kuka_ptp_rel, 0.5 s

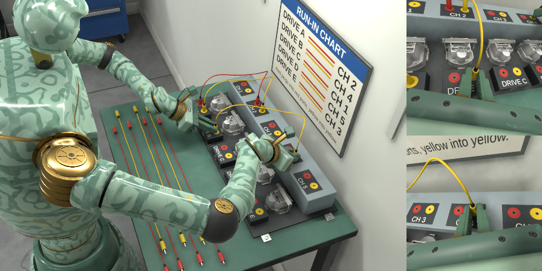R joints 80 34 -92 86 38 -49 -99, 682 -141 97, 79 20 -58, 24 -97 0, 11. L joints 50 38 -75 117 20 -73 -92, 519 90 54, 78 -26 -57, -32 -95 0, 11. Torso joints 300. Base. Camera 125 -855 1052, 25 66 -71, 94 -35 0

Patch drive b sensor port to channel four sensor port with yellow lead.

R: PTP_REL {A1 0.33, A2 0.45, A3 0.06, A4 0.81, A5 0.35, A6 -0.49, A7 0.09}
R: GRIP(0.1)
L: PTP_REL {A1 0.27, A2 0.06, A3 0.21, A4 0.53, A5 0.61, A6 -0.64, A7 -0.03}
L: GRIP(0.2)
